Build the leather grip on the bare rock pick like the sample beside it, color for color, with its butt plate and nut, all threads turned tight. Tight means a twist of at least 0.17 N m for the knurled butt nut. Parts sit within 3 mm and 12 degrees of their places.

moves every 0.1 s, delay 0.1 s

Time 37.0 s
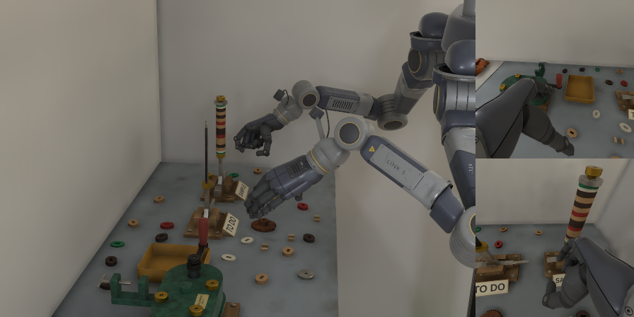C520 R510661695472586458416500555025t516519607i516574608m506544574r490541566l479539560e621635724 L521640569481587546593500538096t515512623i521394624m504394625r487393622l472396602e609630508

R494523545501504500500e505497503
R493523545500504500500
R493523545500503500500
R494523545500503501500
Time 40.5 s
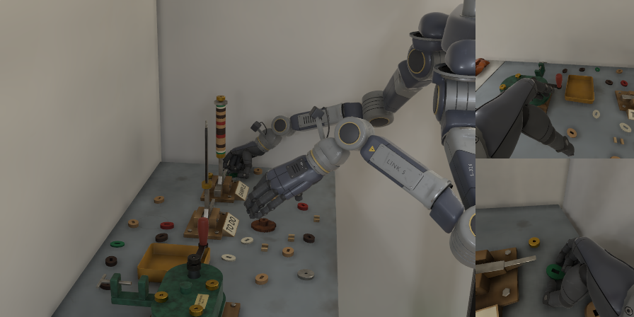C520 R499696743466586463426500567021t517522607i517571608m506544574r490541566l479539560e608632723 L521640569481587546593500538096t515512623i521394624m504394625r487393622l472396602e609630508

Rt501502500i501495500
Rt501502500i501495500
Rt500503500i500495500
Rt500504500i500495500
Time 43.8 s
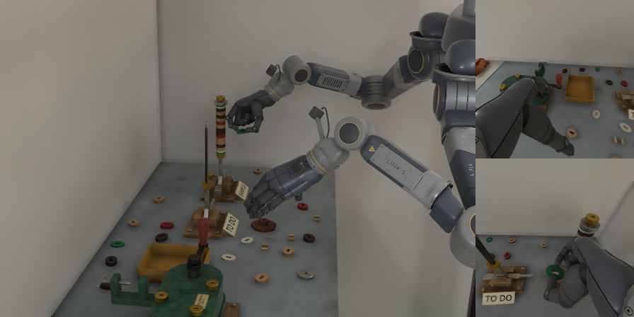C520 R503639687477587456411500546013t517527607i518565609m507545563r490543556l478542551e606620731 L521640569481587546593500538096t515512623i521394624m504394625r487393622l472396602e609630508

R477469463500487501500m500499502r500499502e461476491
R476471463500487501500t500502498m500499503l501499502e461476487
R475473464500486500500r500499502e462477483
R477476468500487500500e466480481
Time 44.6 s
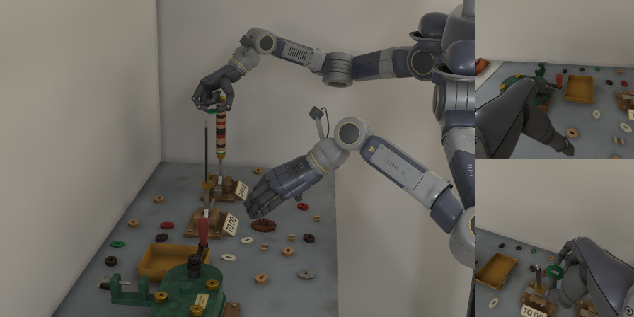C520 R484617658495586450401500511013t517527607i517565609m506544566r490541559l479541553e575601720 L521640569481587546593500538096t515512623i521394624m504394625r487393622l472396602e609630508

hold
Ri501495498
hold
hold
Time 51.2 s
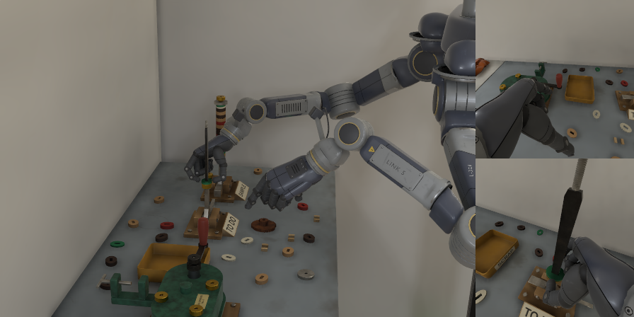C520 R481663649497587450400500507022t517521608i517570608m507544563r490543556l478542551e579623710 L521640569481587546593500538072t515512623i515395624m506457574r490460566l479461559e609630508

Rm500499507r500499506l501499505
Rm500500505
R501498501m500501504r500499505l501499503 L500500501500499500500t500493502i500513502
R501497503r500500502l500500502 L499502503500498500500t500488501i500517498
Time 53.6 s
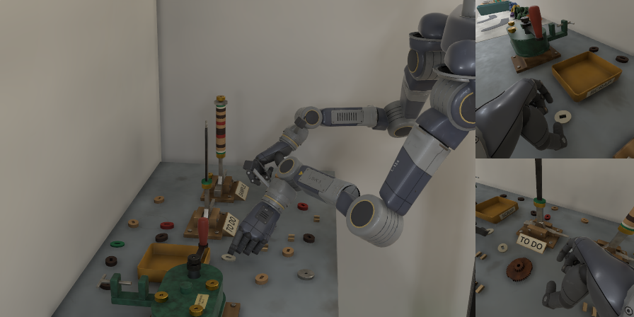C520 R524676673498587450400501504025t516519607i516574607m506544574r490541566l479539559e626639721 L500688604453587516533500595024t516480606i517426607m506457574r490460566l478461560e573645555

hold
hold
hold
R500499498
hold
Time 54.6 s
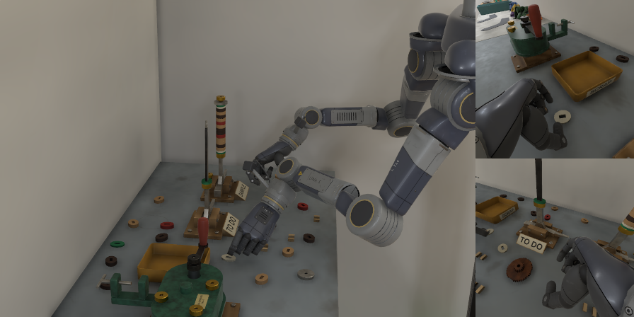C520 R523676673498587450400501504025t516519607i516574607m506544574r490541566l479539559e625639721 L499689604453587516532500595024t516480606i517426607m506457574r490460566l478461560e573645555

L494512502501497500500
L494512502501498500500
L495510501
L497506501
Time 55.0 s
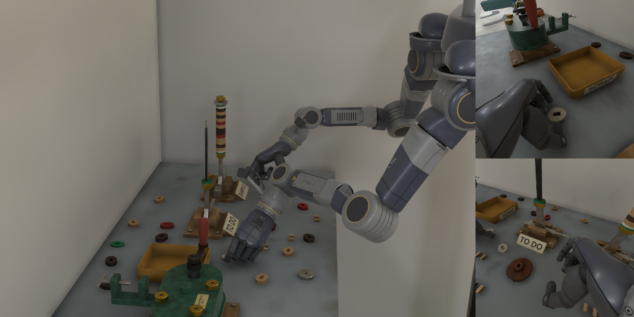C520 R523676673498587450400501504025t516519607i516574607m506544574r490541566l479539559e625639721 L496695605452587515528499596024t516480606i517426607m506456574r490460566l478461560e571644559

L498504500
hold
hold
Lt500497500i500504500
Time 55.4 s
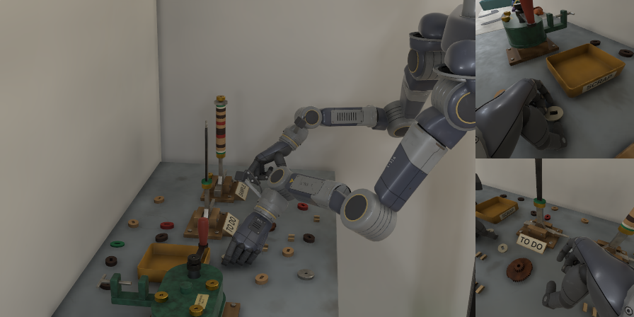C520 R523676673498587450400501504025t516519607i516574607m506544574r490541566l479539559e625639721 L496696605452587515529499596024t516480606i517426607m506456574r490460566l478461560e571644560

Lt500496500i500505500
Lt501496500
Lt501496500i501505500
Li501505500
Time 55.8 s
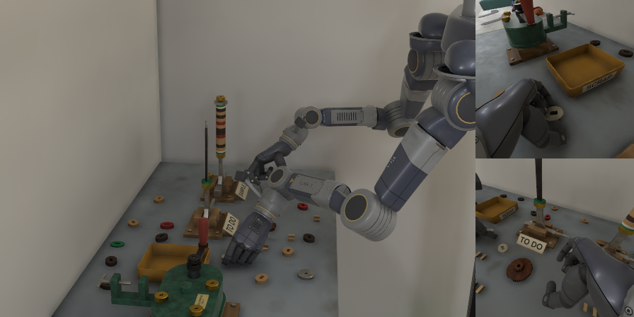C520 R523676673498587450400501504025t516519607i516574607m506544574r490541566l479539559e625639721 L496696605452587515529499596017t517476606i517432607m506457574r490460566l478461560e571644560

Lt500498500i500505500
Lt500498500i500505500
Lt500499500i499500500
Lt500499499i500502499r500500499l501500499
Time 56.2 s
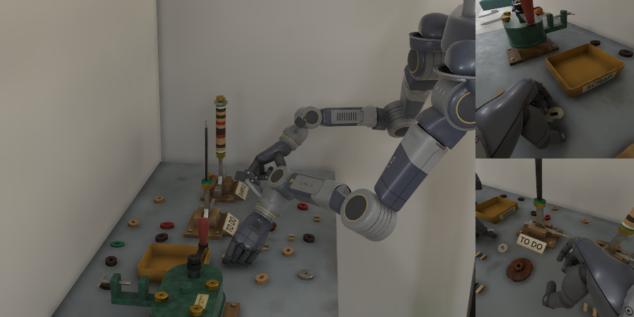C520 R523676673498587450400501504025t516519607i516574607m506544574r490541566l479539559e625639721 L496696605452587515529499596014t517474607i517435608m506457574r490460566l478461560e571644560

Lt500496498i501504498m500500497r500500497l501500497
Lt500495498i501506497
Lm500500497r500500497l501500497
Lt500494498i501508497m500500497r500500497l501500498
Lm500500497r500500497l500500498
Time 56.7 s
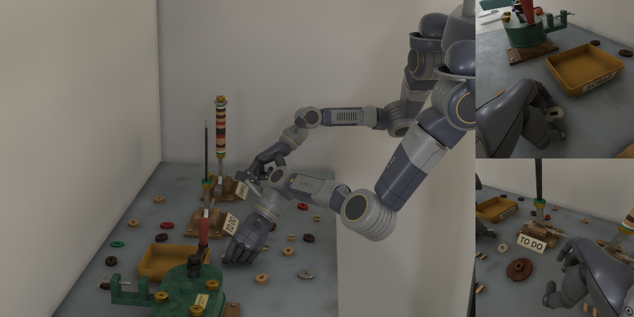C520 R523676673498587450400501504025t516519607i516574607m506544574r490541566l479539559e625639721 L496696605452587515529499596013t517474607i517435608m506456570r490460562l479460556e571644560

Lm500500497r500500497l500500498
hold
L501497499m500500497r500499497l500499498
L501494499
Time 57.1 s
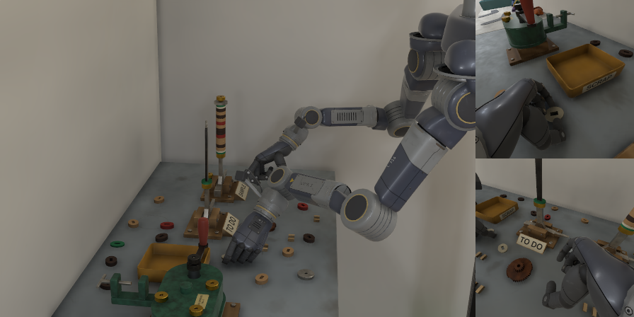C520 R523676673498587450400501504025t516519607i516574607m506544574r490541566l479539559e625639721 L496695605452587515529499596013t517474607i517435608m506456567r490460559l479460554e571644560

L501488499t500494497m500500497l500499498
L500483500
L499477502500502500500m500499498r500499499l500499498e493494496
L499473505500505500500e492493494
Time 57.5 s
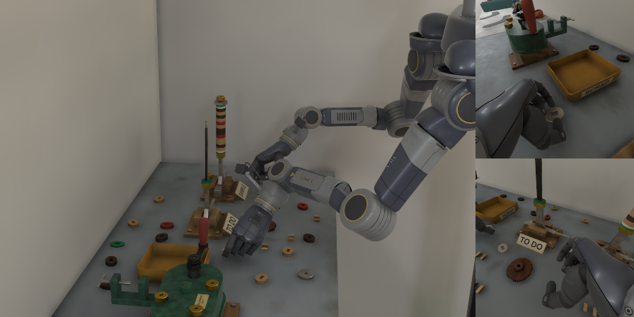C520 R523676673498587450400501504025t516519607i516574607m506544574r490541566l479539559e625639721 L496688606453587515530499595013t518474607i517435608m506456564r490459557l478459552e570643559

L497469508500510501500e493493494
L496467512500513500500r499499499e492492493
L495466515500516500500e490491493
L494466516500517500500e489490493
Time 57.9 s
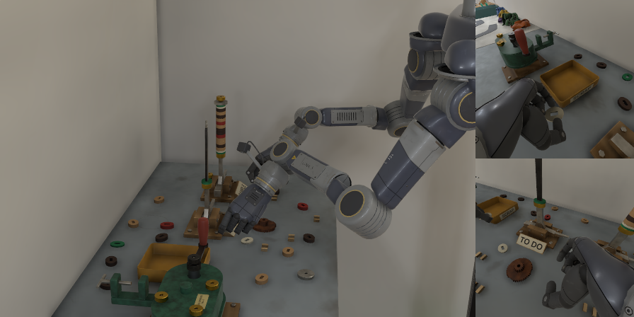C520 R524676673498587450400501504025t516519607i516574607m506544574r490541566l479539559e625639721 L494674611456587524547499588014t518474607i517435608m506455563r490458556l478458551e566640555

L494465517500518501500e489488494
L494465517500518501500e488486494
L494465517500518500500
L494465517500518500500
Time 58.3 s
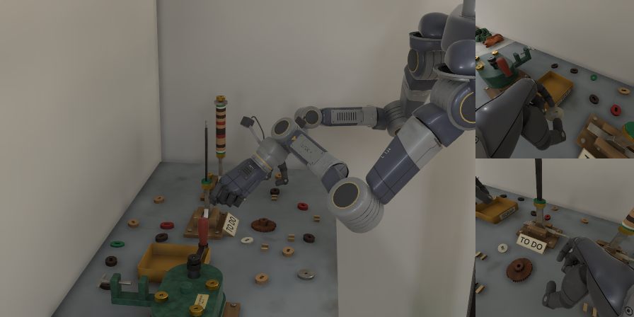C520 R523676673498587450400501504025t516519607i516574607m506544574r490541566l479539559e625639721 L491659620464587535569500572014t518474607i517435608m506455563r490458556l478458551e561634553

L494465517500517500500
L494465517500517500500e485481497
L494465518500518500500e485480497
L493465517501518500500e486480499
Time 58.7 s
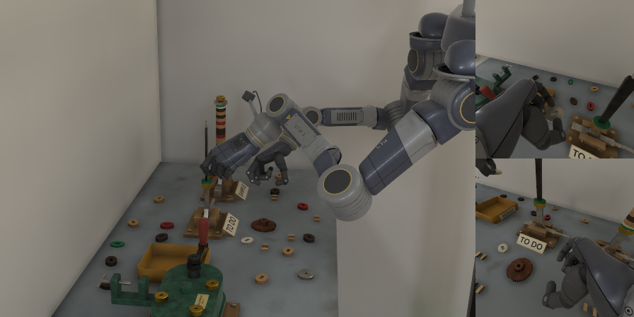C520 R523676673498587450400501504025t516519607i516574607m506544574r490541566l479539559e625639721 L488644628475587542586500551014t518474607i517435608m506455563r490458556l478458551e555626552

L494465517501518500500e487480500
L494465517500518501500e487479502
L494465517500517501500e487478504
L494466517500517500500e488477506
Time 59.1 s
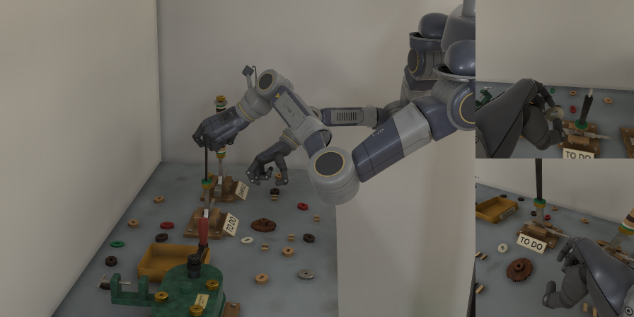C520 R523676673498587450400501504025t516519607i516574607m506544574r490541566l479539559e625639721 L486631635485587547596501529014t518474607i517435608m506455563r490458556l478458551e550619552

L494469515500516500500e490479506
L495474512501513500500
L497482508501509500500
L499489505500505500500
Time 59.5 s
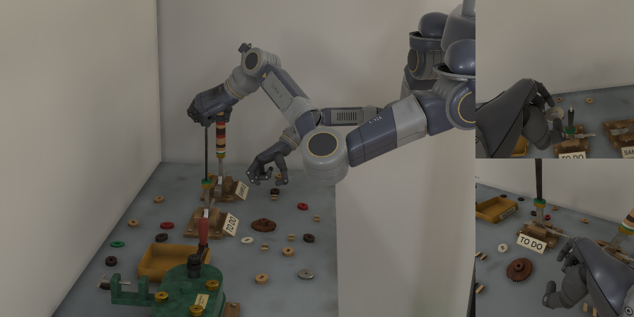C520 R523676673498587450400501504025t516519607i516574607m506544574r490541566l479539559e626639721 L483618642497587550600500506014t518474607i517435608m506455563r490458556l478458551e545609555

hold
L501498499
L501499498501500501500
hold
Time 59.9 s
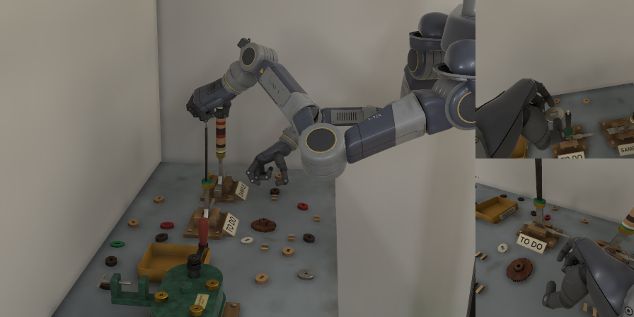C520 R523676673498587450400501504025t516519607i516574607m506544574r490541566l479539559e626639721 L483616643497587550600500505014t518474607i517435608m506455563r490458556l478458551e545608556

L501500499500500500500
hold
hold
L501500502
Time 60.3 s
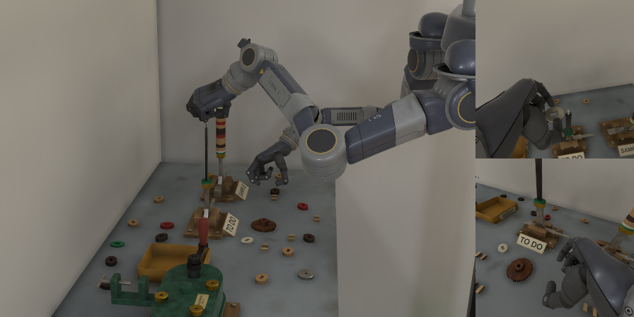C520 R523676673498587450400501504025t516519607i516574607m506544574r490541566l479539559e626639721 L483616643497587550600500504014t518474607i517435608m506455563r490458556l478458551e545608556

L500500505500501500500
L498500509
L497500513500501500500t499494497r500499500
L497501514500502500500
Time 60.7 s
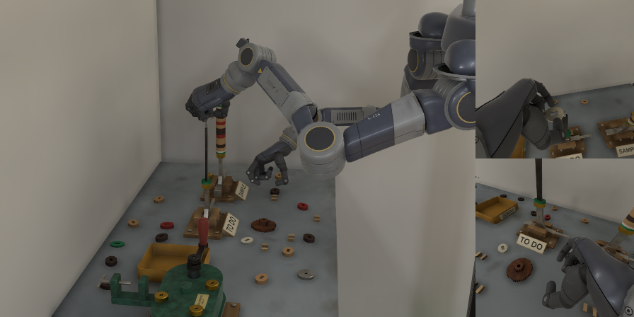C520 R523676673498587450400501504025t516519607i516574607m506544574r490541566l479539559e626639721 L482617646498587550600500503014t518474607i517435608m506455563r490458556l478458551e544608558

L498503512
L499507507
L500510502
L501511500
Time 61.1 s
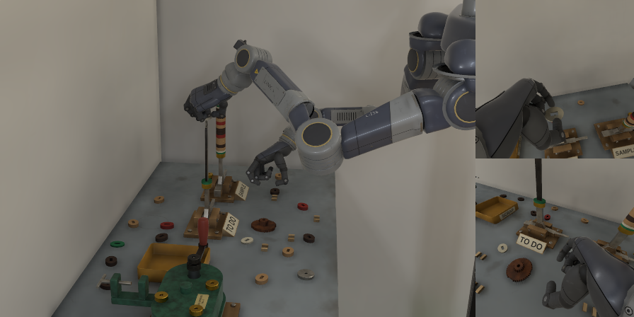C520 R523676673498587450400501504025t516519607i516574607m506544574r490541566l479539559e626639721 L481620651499587550600500502014t517473607i517435608m506455563r490457556l478458551e544608562

L501512499
L501513499e501504497
L501514499
L501518499
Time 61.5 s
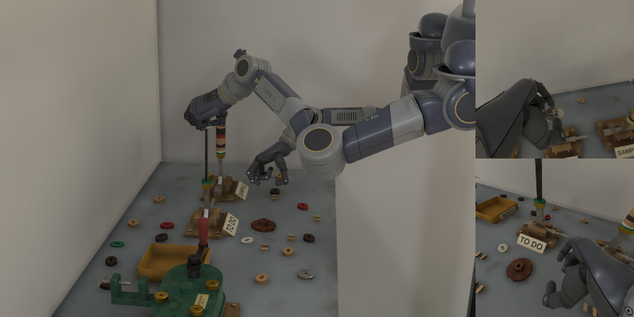C520 R523676673498587450400501504025t516519607i516574607m506544574r490541566l479539559e626639721 L481626651499587550600500502014t517473607i517435608m506455563r490457556l478458551e545611561

L501524499
L501530499
L502533498500500499500
L501535498
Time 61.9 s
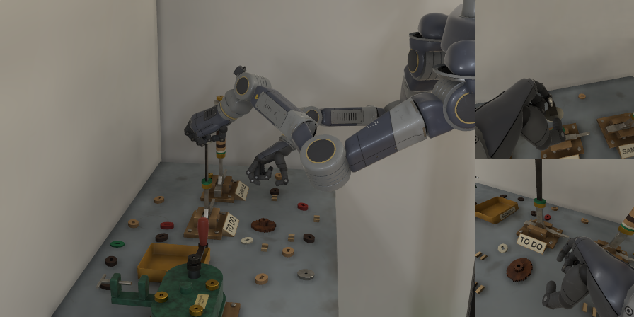C520 R523676673498587450400501504025t516519607i516574607m506544574r490541566l479539559e625639721 L481639651500587550600499502014t517473607i517435608m506455563r490457556l478458551e548618561

L501536499e508514499
L501535499e508513499
L501534499e508513500
L502530499e507511501
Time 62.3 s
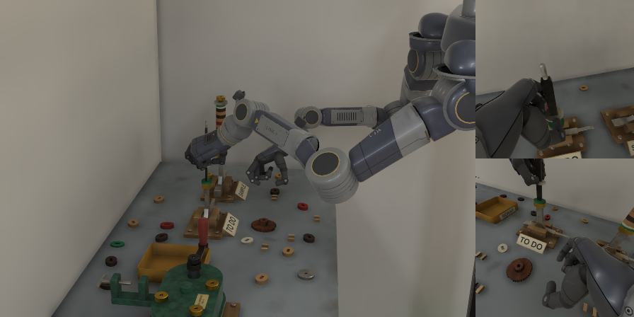C520 R523676673498587450400501504025t516519607i516574607m506544574r490541566l479539559e626639721 L481655651500587550600499502014t517473607i517435608m506455563r490457556l478458551e552624561

L502523499
L501514499
L501507499
hold
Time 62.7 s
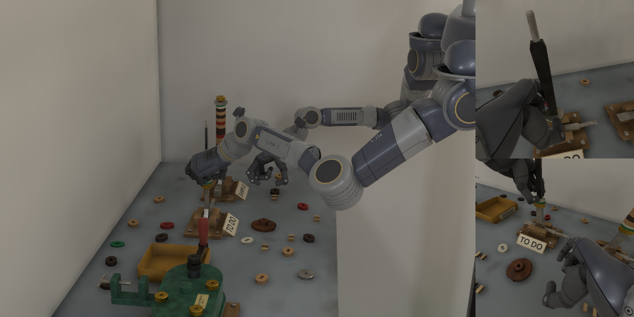C520 R523676673498587450400501504025t516519607i516574607m506544574r490541566l479539559e626639721 L481662651500587550600499502014t517473607i517435608m506455563r490457556l478458551e553626561

hold
L501501499
hold
Lt499496498i501506498
Lt500498499i501502499
Lt500501500i500499500
Lt500503500i500498500
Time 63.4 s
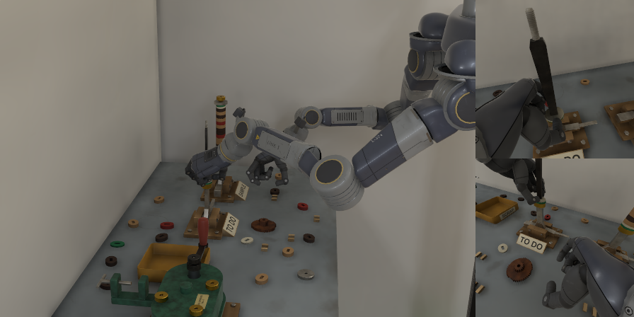C520 R523676673498587450400501504025t516519607i516574607m506544574r490541566l479539559e625639721 L481662651500587550600499502014t517473607i518435608m506455563r490457556l478458551e553627561

Lt499504501i499496500
Lt499505500i499495500
Lt499505500i499493500m500501505r500501502l500501504
Lt500503499m500502507r500502506l500501503
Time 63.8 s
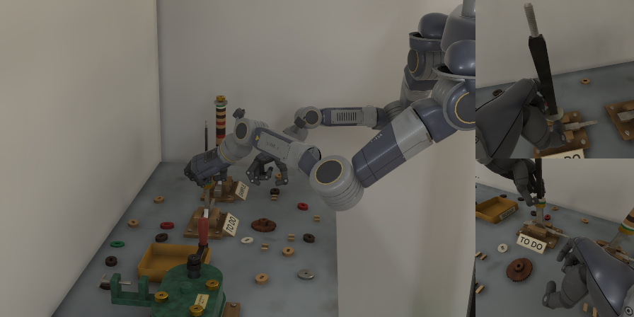C520 R523676673498587450400501504025t516519607i516574607m506544574r490541566l479539559e626639721 L481663651500587550600499502022t516479607i517429608m506456564r490457557l478459551e553627561

Lm500501507r500501504l501502505
Li500499499m500500506l500500503
Lr500500502l500499503
L501497498m500499503l500500503
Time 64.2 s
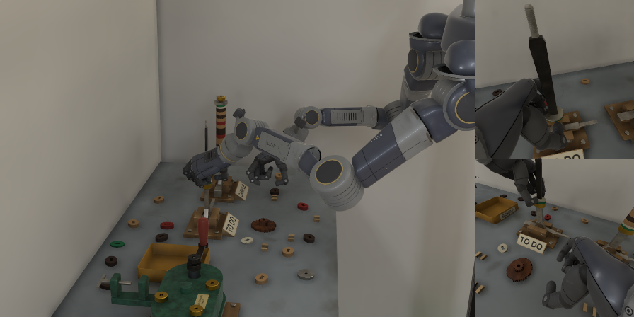C520 R523676673498587450400501504025t516519607i516574607m506544574r490541566l479539559e626639721 L481662651500587550600499502024t516480607i516426607m506457573r490459561l478460556e553627561

L501495496r500500502l500500502
L502492493m500500501r500500502
L505490489r500500502l501501501
L512489483r500500502
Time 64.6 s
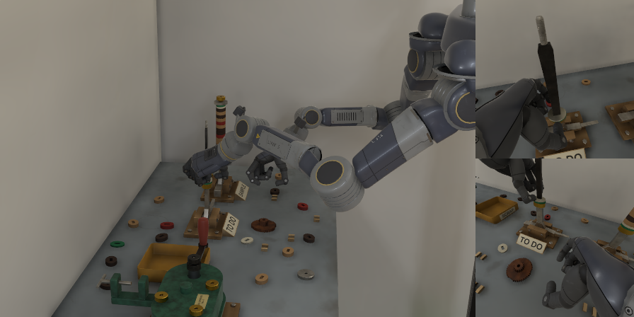C520 R523676673498587450400501504025t516519607i516574607m506544574r490541566l479539559e626639721 L482659648500587550600499502025t516480606i517426607m506456574r490459564l478460559e554627558

L519491477
L529494473r500501501e518514472
L536497469r500501501e524517469
L539500467500501500500e531520470
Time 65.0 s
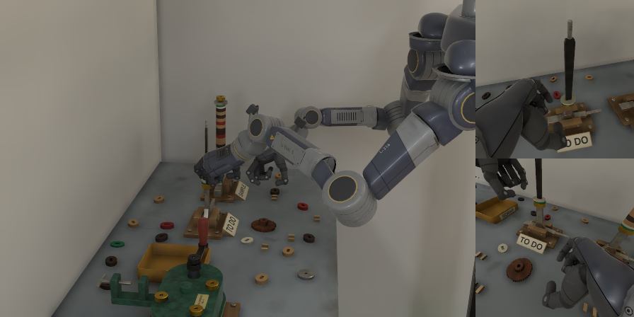C520 R523676673498587450400501504025t516519607i516574607m506544574r490541566l479539559e626639721 L494657637499587550600500502025t516480606i517426607m506457574r490460566l479461559e562633547

L540502466500502500500e536521472
L541503465500502500500e541520474
L540505465500503500500e545519477
L539507467500503500500e548518481
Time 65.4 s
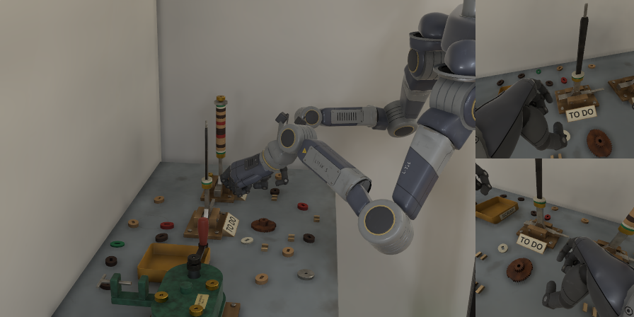C520 R523676673498587450400501504025t516519607i516574607m506544574r490541566l479539559e625639721 L511658622500586550600501500025t516480606i516426607m506457574r490460566l479461559e580642535

L538512470499503499500e551516487
L533521476499503499500e551514493
L528530482e549511496
L523539489500502500500e542505495
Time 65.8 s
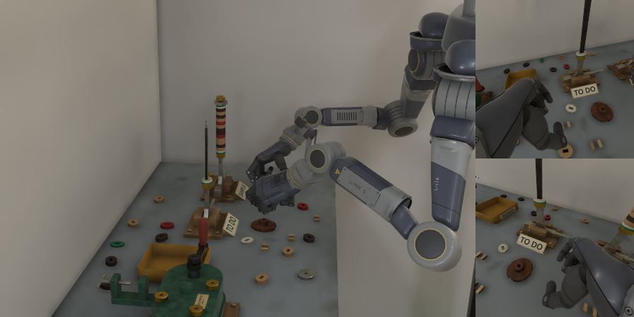C520 R524676673498587450400501504025t516519607i516574607m506544574r490541566l479539559e625639721 L525667611502587550600500496025t516480606i516426607m506457574r490460566l479461559e603649531

L520543494e532499492
L516542495
L514536496
L510526497
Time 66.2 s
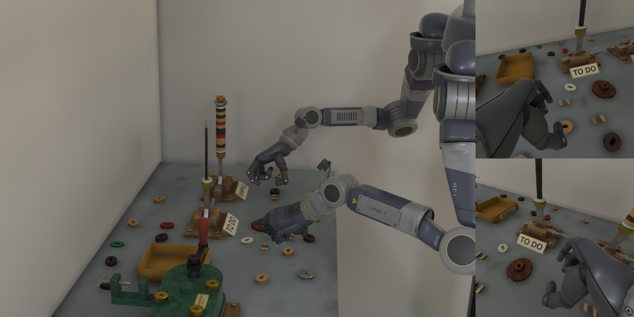C520 R523676673498587450400501504025t516519607i516574607m506544574r490541566l479539559e625639721 L532684609502587550600501495025t516480606i516426607m506457574r490460566l479461559e614648527

L506515498e500495493
L503506499
L502502500
hold
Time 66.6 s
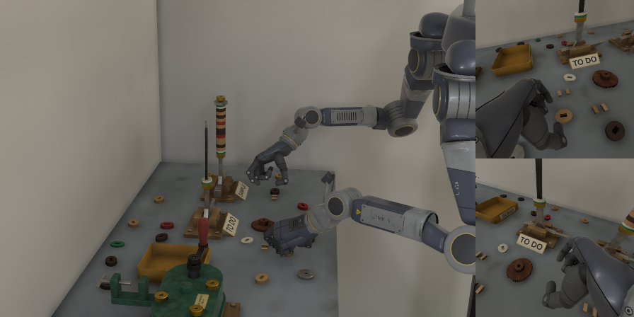C520 R523676673498587450400501504025t516519607i516574607m506544574r490541566l479539559e625639721 L533689608502587550600500495025t516480606i516426607m506457574r490460566l479461559e615646525

hold
L501501501
L501504504
L502508506500499500500e495502503
L502510507e492501501
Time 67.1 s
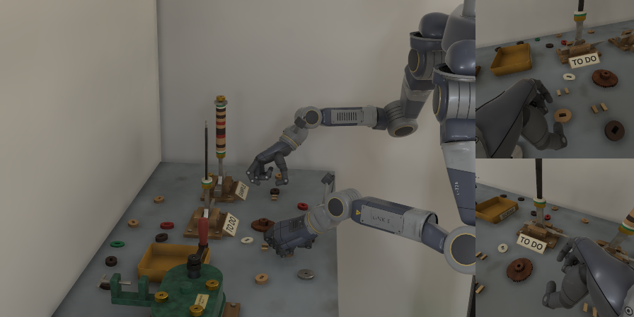C520 R523676673498587450400501504025t516519607i516574607m506544574r490541566l479539559e625639721 L533690610502587550600500495025t516480606i516426607m506457574r490460566l479461559e614647526

L501511507e494502503
L501509506
L502507504
L501504502
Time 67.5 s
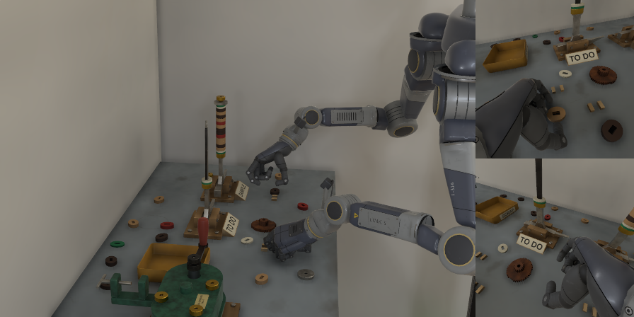C520 R523676673498587450400501504025t516519607i516574607m506544574r490541566l479539559e625639721 L534695612502587550600500496025t516480606i516426607m506457574r490460566l479461559e613648528

hold
hold
Lt500497500i500504500
Lt500496500i500505500
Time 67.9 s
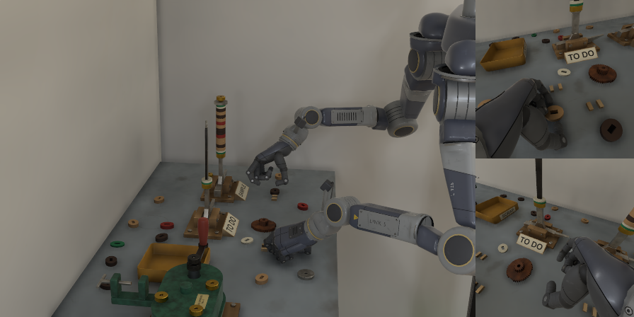C520 R523676673498587450400501504025t516519607i516574607m506544574r490541566l479539559e625639721 L534695613502587550600500496024t516480607i516426607m506457574r490460566l479461559e613648528

hold
Lt501496500i501505500
L501500500i501505501
hold
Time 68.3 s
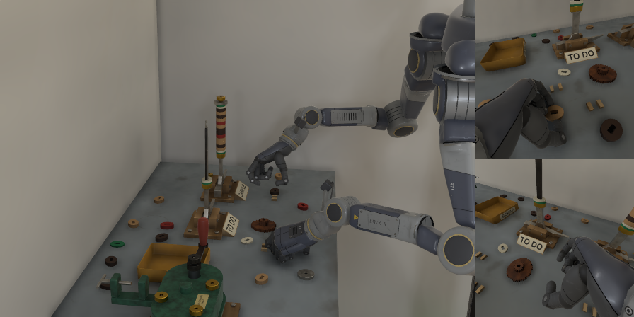C520 R523676673498587450400501504025t516519607i516574607m506544574r490541566l479539559e625639721 L534695613502587550600500496016t517476607i517432607m506457574r490460566l479461559e613648528

Lt500498500i500505500
L501499500500500499500t500500499i500502499
Lt499498499i500503498m500500498r500500498l500500499
Lt500495498i501505497m500500497r500500497l501500497
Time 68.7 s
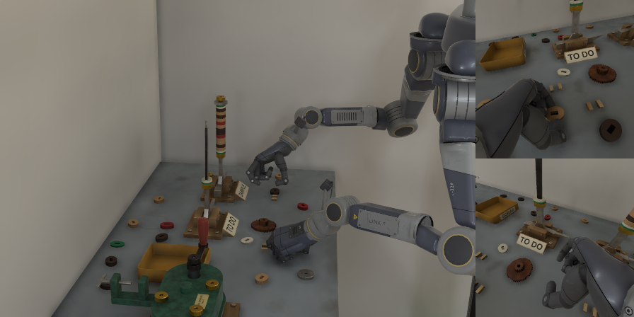C520 R523676673498587450400501504025t516519607i516574607m506544574r490541566l479539559e625639721 L534695613503587550600499496015t517475606i518435608m506457574r490460566l479461559e613648528

L501500499m500500497r500500497
Lt500494498i501507498m500500497r500500497l501499497
Lm500500497r500500497
Li501508497m500500497r500500497l500500498
